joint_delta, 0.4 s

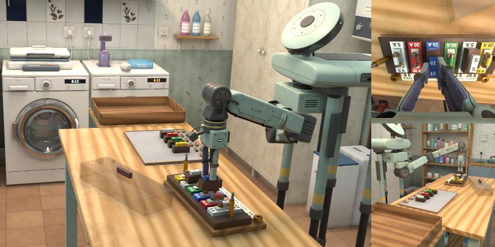R joints -76 107 75 66 80 110 0, 672 392 123, -1 1 -100, 11 -99 -1, 15. Torso joints 605. Base. Camera 1213 1740 708, -30 -91 -28, -95 30 6

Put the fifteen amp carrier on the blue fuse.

R486505542524474460495493 T499 B500500500
